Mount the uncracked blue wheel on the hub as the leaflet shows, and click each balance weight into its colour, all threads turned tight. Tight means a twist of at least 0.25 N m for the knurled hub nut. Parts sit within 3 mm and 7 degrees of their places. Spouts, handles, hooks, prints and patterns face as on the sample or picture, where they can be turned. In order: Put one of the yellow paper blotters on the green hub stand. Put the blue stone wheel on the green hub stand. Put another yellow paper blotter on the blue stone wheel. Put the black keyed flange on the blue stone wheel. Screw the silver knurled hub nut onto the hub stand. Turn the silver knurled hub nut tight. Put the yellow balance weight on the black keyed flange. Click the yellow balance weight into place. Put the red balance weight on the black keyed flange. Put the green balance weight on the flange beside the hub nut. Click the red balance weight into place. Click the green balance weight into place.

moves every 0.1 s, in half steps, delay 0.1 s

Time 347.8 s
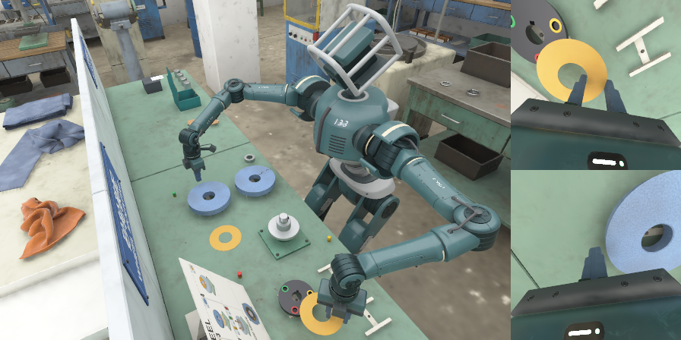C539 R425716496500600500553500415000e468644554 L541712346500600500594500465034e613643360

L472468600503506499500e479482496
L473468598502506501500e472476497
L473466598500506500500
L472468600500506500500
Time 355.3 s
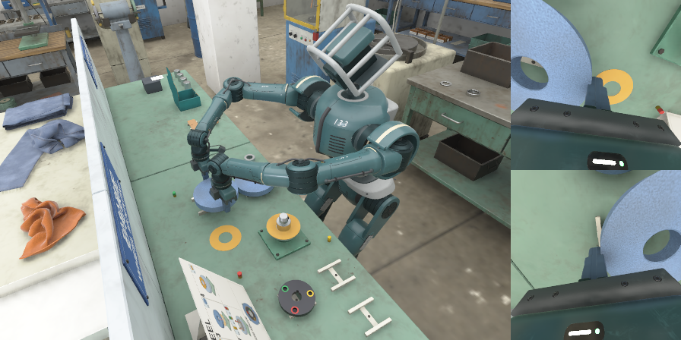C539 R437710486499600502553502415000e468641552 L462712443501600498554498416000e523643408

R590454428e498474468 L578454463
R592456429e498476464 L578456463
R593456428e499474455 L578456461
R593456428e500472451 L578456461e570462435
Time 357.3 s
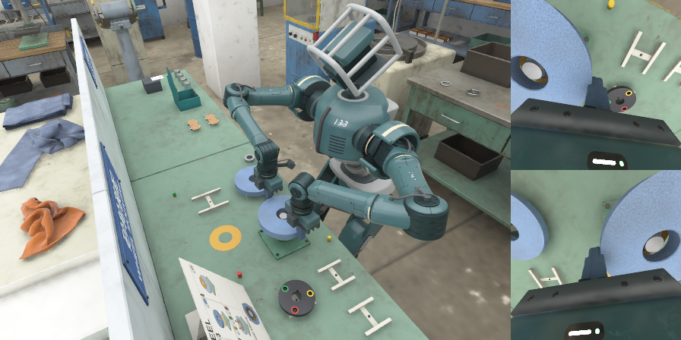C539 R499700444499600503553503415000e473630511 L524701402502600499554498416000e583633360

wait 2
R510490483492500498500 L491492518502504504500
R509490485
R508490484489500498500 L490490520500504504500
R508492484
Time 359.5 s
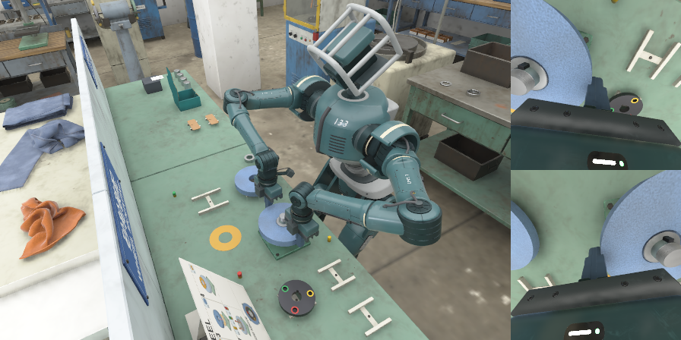C539 R498710445500600499553499415000e471636513 L525711401500600498553498415000e583637360

R495476509 L504476493500500500500
R493458508 L496456495500492500500
R482446515500500500540 L489442491500482500540
R458460538500500500540e491474553 L476452478500464500540
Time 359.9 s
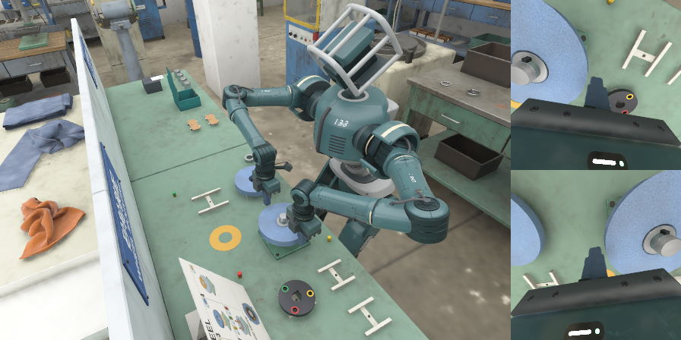C539 R496704447500600498553499415000e470634515 L524705400500600498556499417000e584635359

R436484559502500501540 L464476471502448501540
R423508573502500501536 L455496466502440501540
R422516574 L457508467502440501540
R422522574503500499500 L460520469502444501540e476500504
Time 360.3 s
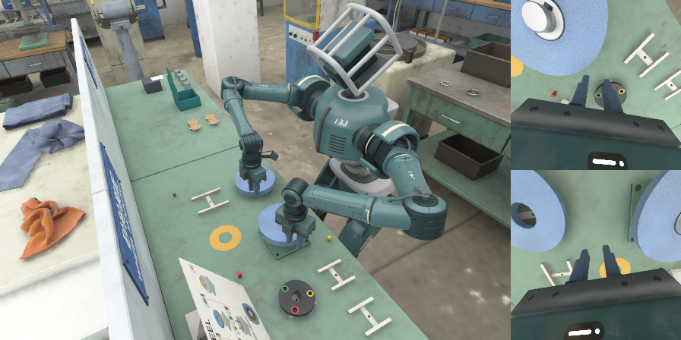C539 R482702461500600498553499415034e468632534 L516701393500600499585499447035e581633360

R424520571 L467528473502452501540
R433520565 L476526481500466500540
R444516555502500501500 L487520487500480500540
R460512539 L494510494500490500540
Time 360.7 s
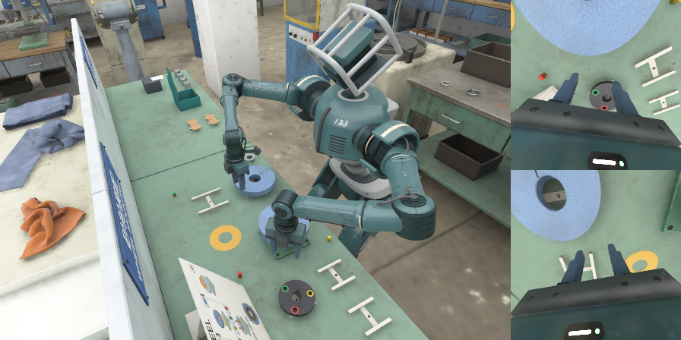C539 R468706475501600499553499415043e468635548 L511706389500600500596500472071e578634361

R474506524502502501500e503496514 L499504497500496500539
R488502512e502492504 L500502500
R496500502502500501500e501496503
hold
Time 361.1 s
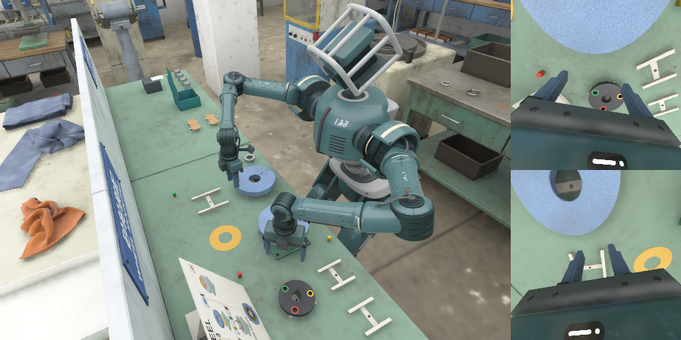C539 R465706478500600500553500415043e468635551 L510707389501600500596499474107e577634361

hold
hold
B499504500
B497510500
B495517500
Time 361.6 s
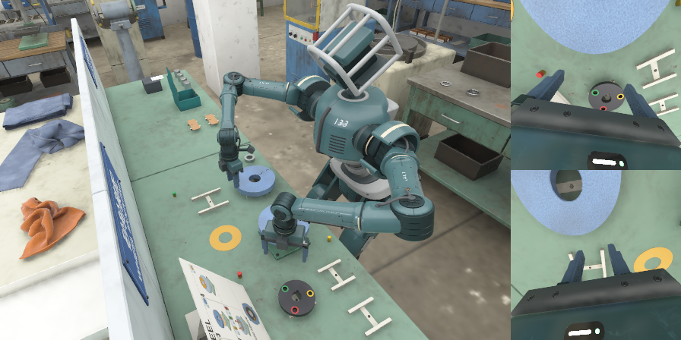C539 R465707477500600500553500415043e469635549 L511707388501600500596499473110e578634360

L501500498 B494523500
B493529501
B492533501
B492535501
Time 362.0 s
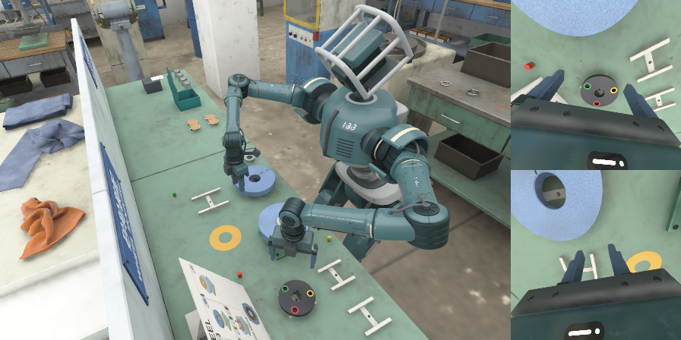C539 R472707469500600500553500415043e477635540 L518707380501600500596499474110e586634351

B492535500
B492534500
B492532500
B492529501
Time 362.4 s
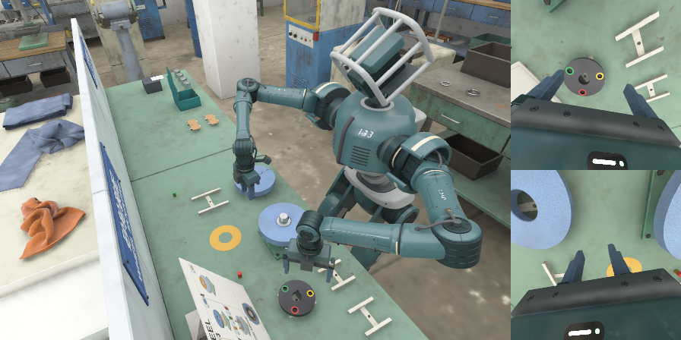C539 R482707457500600500553500415043e486635529 L528707369501600500596500474110e596634340

B494524501
B496517500
B498510500
hold
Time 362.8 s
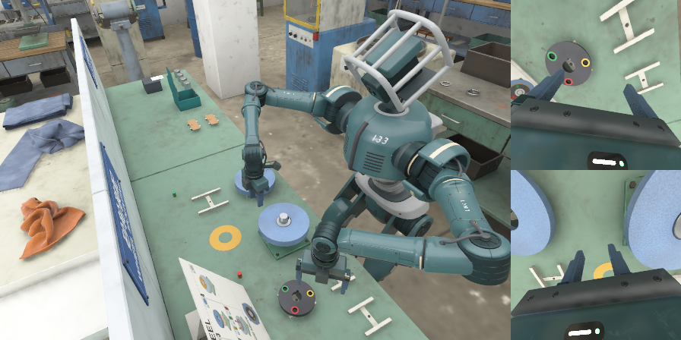C539 R489707450500600500553500415043e492635522 L534707361500600500596500474110e601634334

hold
hold
hold
hold
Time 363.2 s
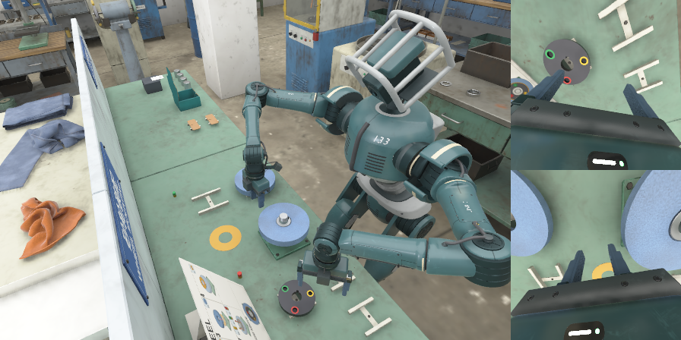C539 R489707450500600500553500415043e492635522 L534707361501600500596499474110e601634334

R490502497500502500500 L489504498
R479506492500504500500 L473510495
R459514482500510500500 L449522492
R442518476500514500500 L429532490
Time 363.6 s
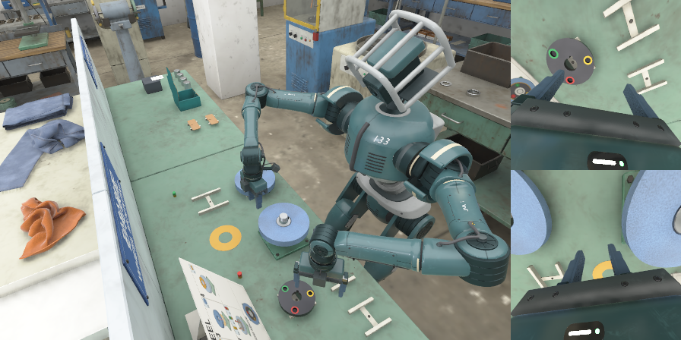C539 R486707449500600500552500414043e491635522 L531708360501600500597499474110e599635334

R423524469500518500500 L425546489
R413528466500520500500 L434552490
R410534464500520500500 L457548493501500503500
R414538464500520500500 L481536496
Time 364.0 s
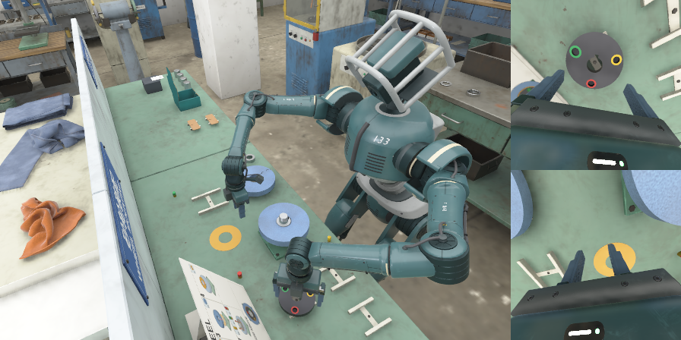C539 R469712442500600500540500408043e490640513 L517718358501600500597499474110e586639339

R430548472499516502500 L497518498
R449552481499512502500
R473544491
R490530497
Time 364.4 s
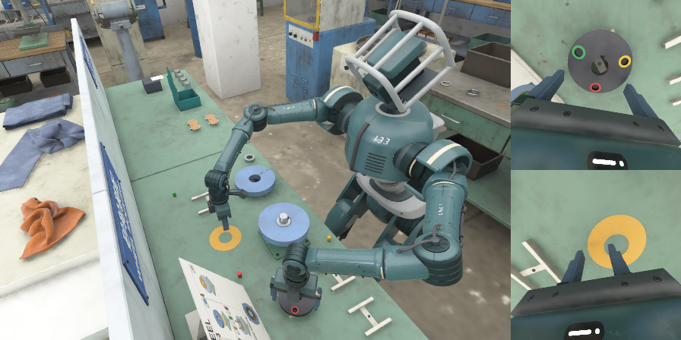C539 R456723437501600500530500405043e490649500 L515721358500600500597500474110e584642339

R498516499
hold
hold
hold
R497504501 L502508501
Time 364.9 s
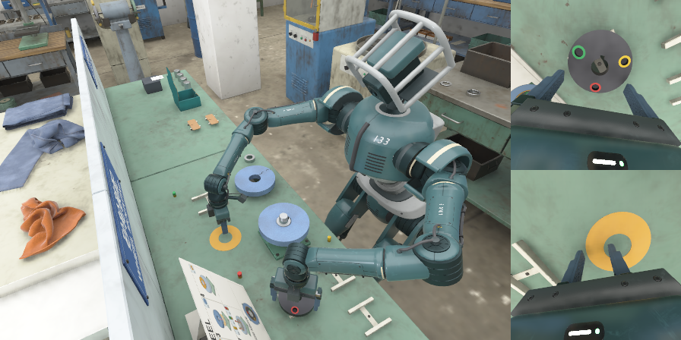C539 R455725437500600500530500405043e490650500 L516721358500600500597500474110e584642339

R493512500501500498500 L503516502
R496520500 L504524505
R498524499 L504524509
R499524502 L506518518
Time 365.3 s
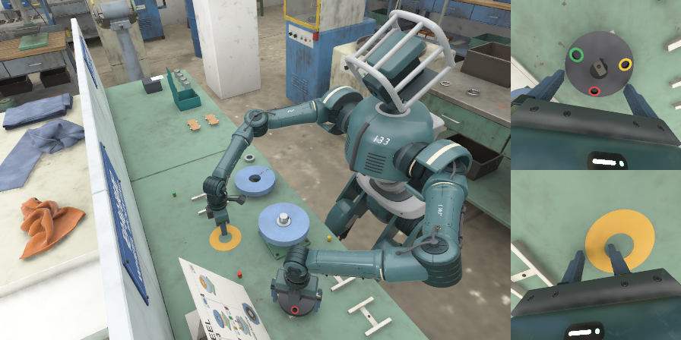C539 R454727436501600500530500405043e491652498 L516724359500600500597500474110e584643339

R499526502500500500489 L504508524
L504506524e496492502
L503504518
R502528501501500498497 L501502510
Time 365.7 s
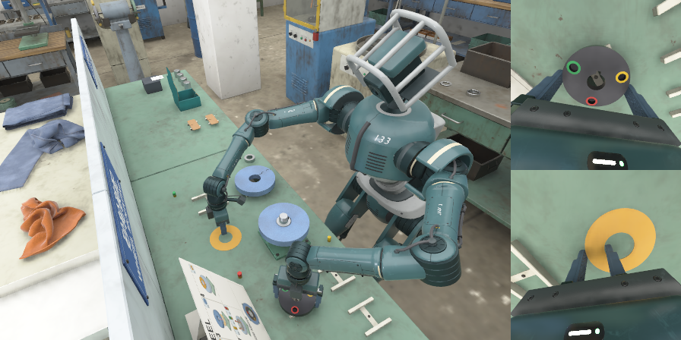C539 R454727436500600500530500405034e491652498 L518726363499600500597501474110e583643340

hold
hold
L498502499501500498485
hold
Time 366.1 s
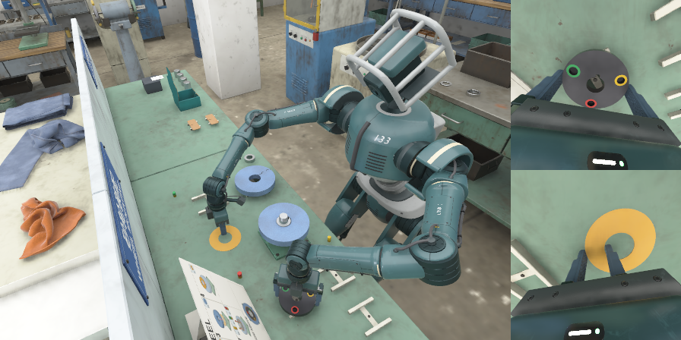C539 R454727436500600500530500405034e491652497 L518726364500600500597500474108e583643340

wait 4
R502512504
R502498504500500500500
R501484503
R501468498
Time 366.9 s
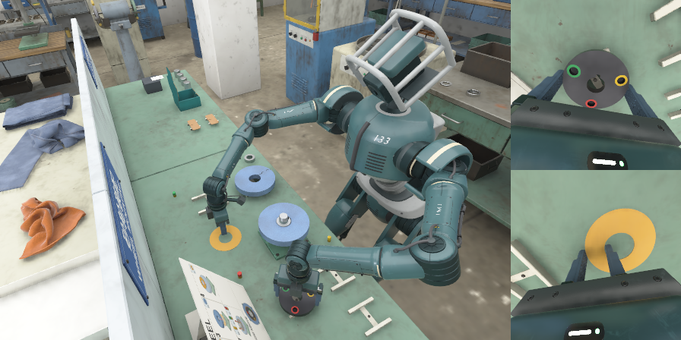C539 R454727437500600500530500405034e491652498 L518726364500600501597500474108e583643340

R511444497 L498502499498500499500
R527426498
R549412497e498442529
R568414497e502440532
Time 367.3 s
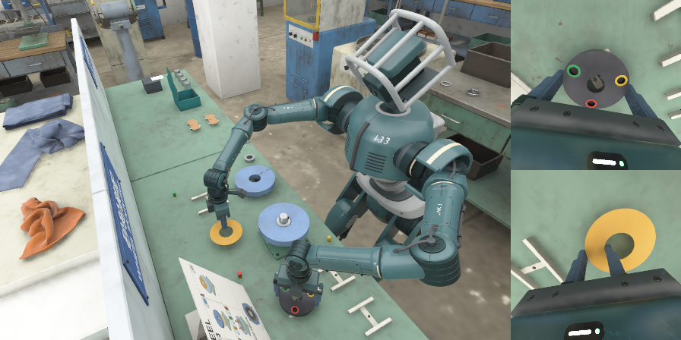C539 R457717436500600500530500405034e490646501 L518726364500600501597500474108e583643340

R585422495500500500500e504444528
R595432494e506452525
R602440494e506460520
R606448494e507462511
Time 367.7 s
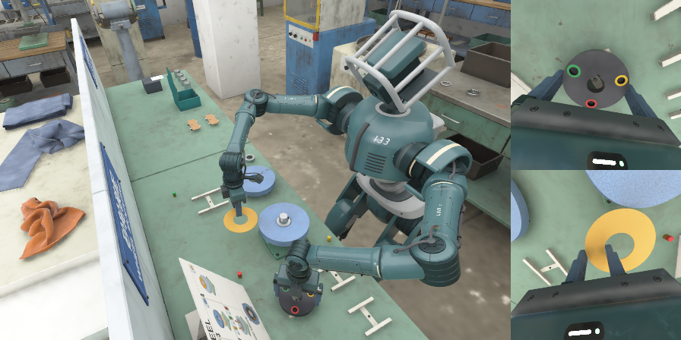C539 R474701436499600500530500405034e491634507 L518726364500600501596500474108e583643340

R609456494e508464502
R611464495e508468498
R604482495499500497500e506478490
R586502496
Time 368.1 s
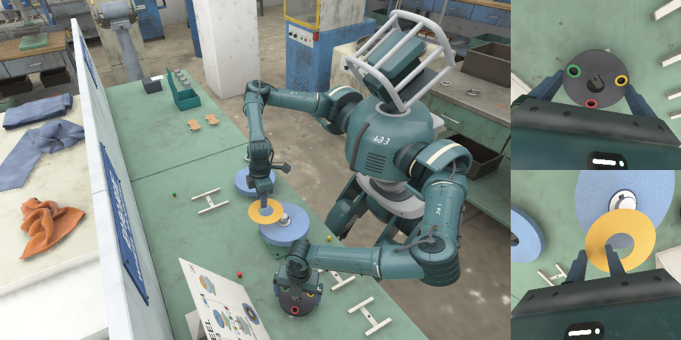C539 R496691435499600500530501404034e492627508 L518726364500600500597500474108e583643340

R553520497
R523526497
R503520499
hold
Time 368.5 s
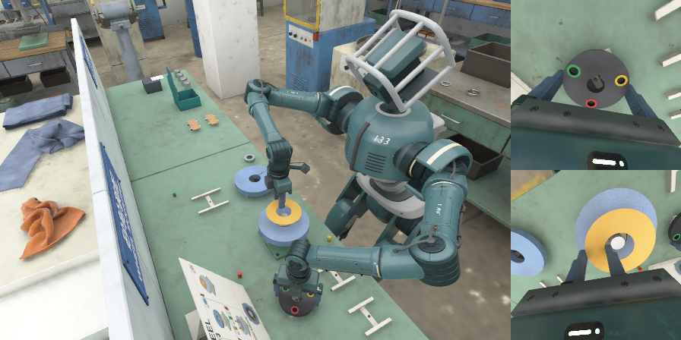C539 R508694434500600500529500404034e492626506 L518726364500600500597500474108e583643340

hold
hold
R497510501
R496522502
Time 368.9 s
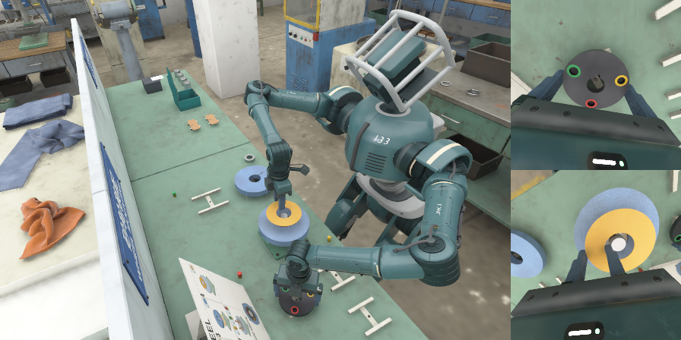C539 R508695434500600500530500404034e492627506 L518726364500600500597500474108e583643340

R497536501
R499542497
R500536496
R501522494
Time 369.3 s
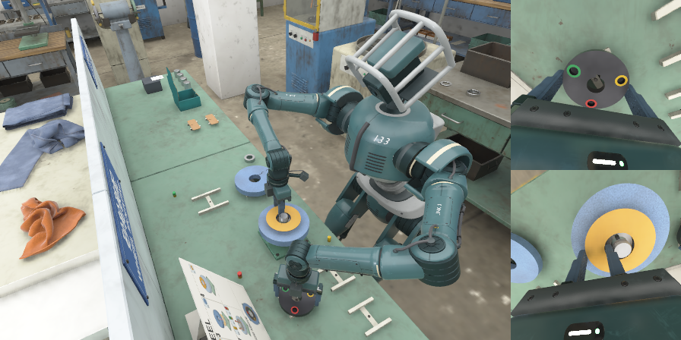C539 R508702434500600500530500404034e492630505 L518726364500600500597500474108e583643340

hold
R502502497
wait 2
R500500496497500501504
hold
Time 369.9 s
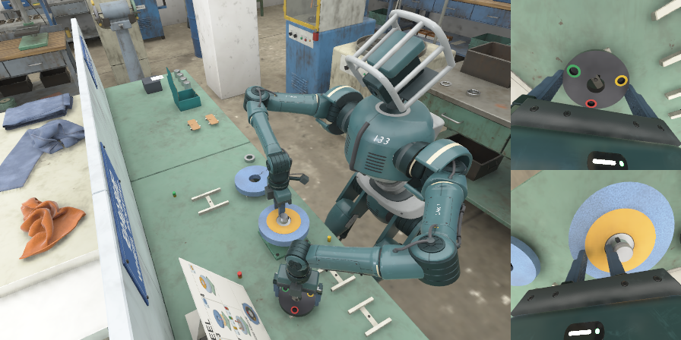C539 R508704434500600501529501404034e491631504 L518726364500600500597500474108e583643340

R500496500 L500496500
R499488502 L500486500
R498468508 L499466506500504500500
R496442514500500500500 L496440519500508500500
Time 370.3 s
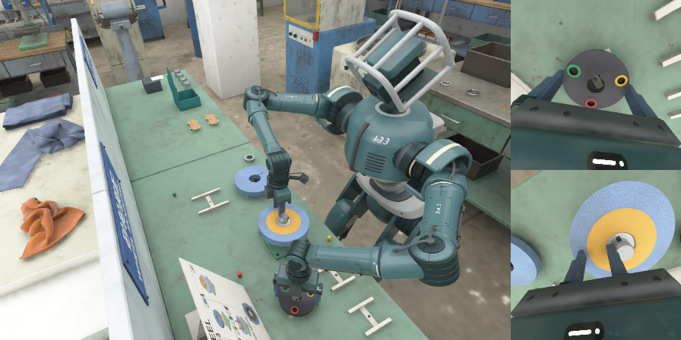C539 R507702434500600500529500404038e492630506 L518725364501600500597499474108e583642340

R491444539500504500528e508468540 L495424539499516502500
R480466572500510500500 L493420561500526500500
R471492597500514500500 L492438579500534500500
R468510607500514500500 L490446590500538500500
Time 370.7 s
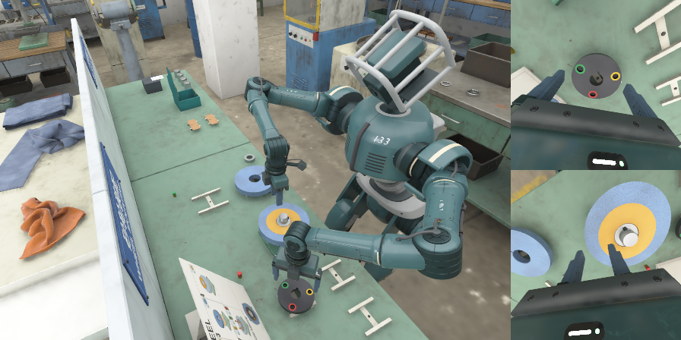C539 R506693442500600500526500404048e493626515 L517712371500600500593500463108e582637341

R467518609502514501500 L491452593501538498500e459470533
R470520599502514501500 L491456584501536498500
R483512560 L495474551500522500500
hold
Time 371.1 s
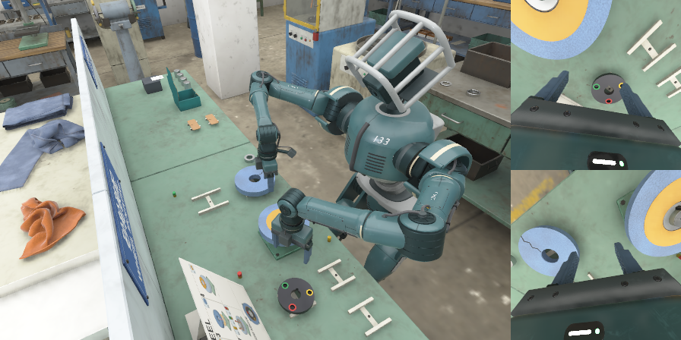C539 R499697466500600499515499401066e498631541 L515700391500600500578500438095e573630348

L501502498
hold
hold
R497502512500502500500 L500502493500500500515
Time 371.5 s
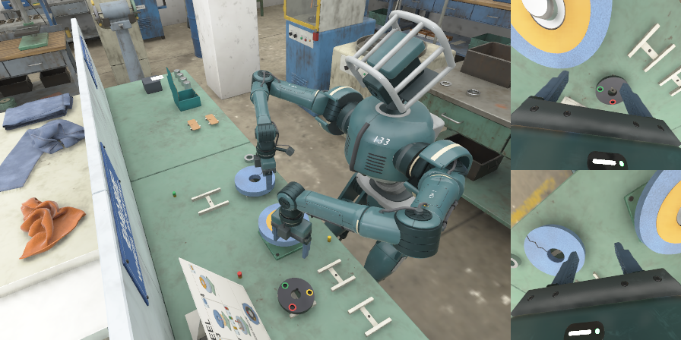C539 R499697466500600500515500401066e498631540 L515700392500600500578500437095e574630348

R492506528500504500500 L498508480
R484512553500506500500 L498516461
R477516577500510500500 L496522444
R472520596502512501500 L495528427
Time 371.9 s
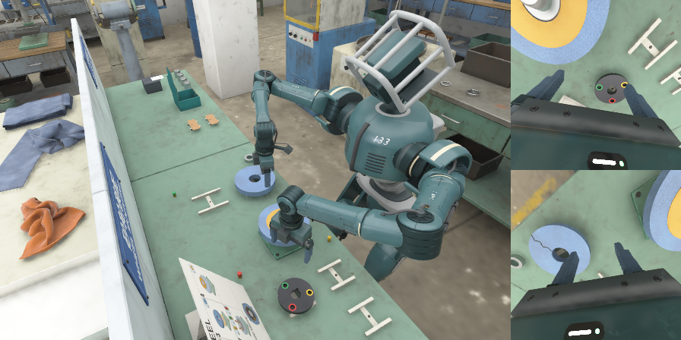C539 R497698472500600500513500401066e500633546 L514702388500600500578500437110e575632347

R470522608502514501500 L495534415
R469522612503514499500 L496542411
R468522614503516499500 L494548417
R468522614503516499500 L495552434
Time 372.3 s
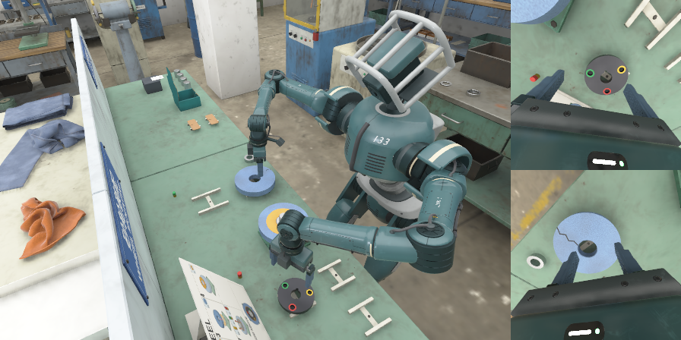C539 R492702493500600499504499400066e513641565 L513709371500600500578500437110e580637342

R468524614502514501500 L497552454
R469522612502514501500 L499542478
R469522612502514501500 L500528493
R470524611503514499500e561528527 L497512501
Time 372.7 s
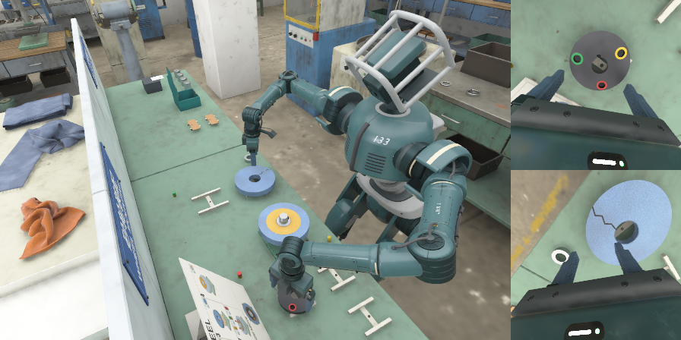C539 R485708519500600500492500400066e532649579 L513720361500600500578500437110e581643341

R472530607503514499500 L499504502
R475540592500512500500
R482550573500510500500
R488546542502506501500
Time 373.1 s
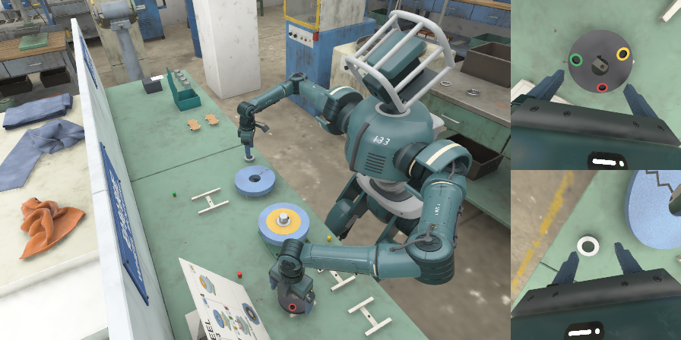C539 R479715539500600499483499402066e540653582 L513721361500600500578500437110e581643341

R495534516
R499518502
hold
L500500500
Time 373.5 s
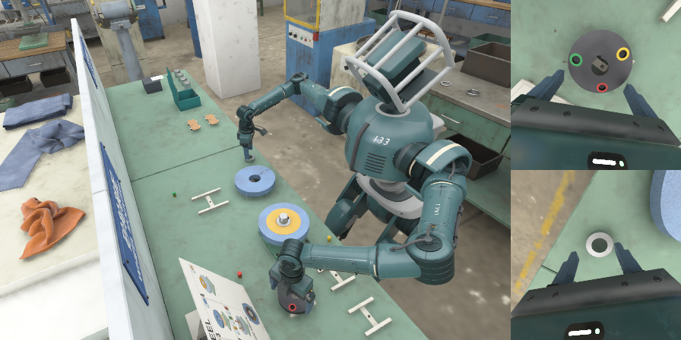C539 R478721543500600500481500402066e540653582 L513721361500600500578500437110e581643341

hold
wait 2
R501504494 L502508501
R503512488 L504516500e500500500
R503522488 L505522503
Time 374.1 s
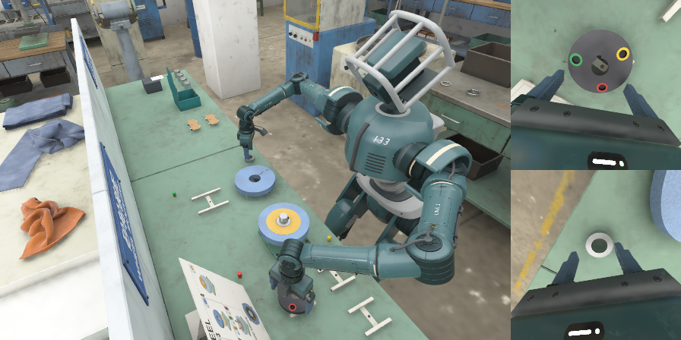C539 R478721542500600500481500402066e540653582 L513721361500600500578500437110e581643341

R502530492 L508524507
R502530497 L512518514
R501522498500500500474 L515508518
R500510500 L515502518
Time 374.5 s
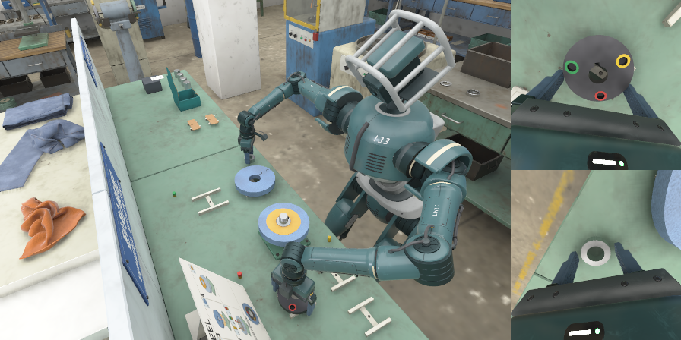C539 R479727540500600500481500402065e538652581 L515726363500600500578500437110e581644341

R500504500 L512502514
L506500509
hold
L500500500
